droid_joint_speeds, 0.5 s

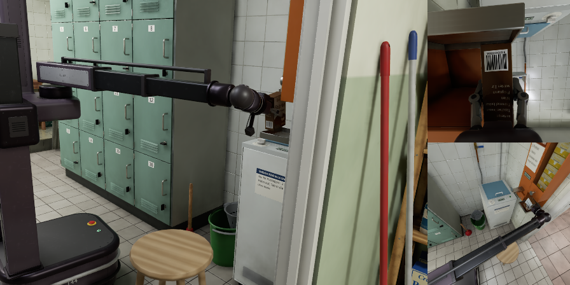R joints 75 255 255 70 -81 -86, 496 -935 1042, 94 9 -33, -10 100 1, 37. Torso joints 606. Camera -434 -1695 1238, 63 73 -26, 76 -65 5

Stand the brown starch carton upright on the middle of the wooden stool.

[0.02, -0.003, -0.003, 0.00, -0.02, -0.01, 0.55, 0.004]
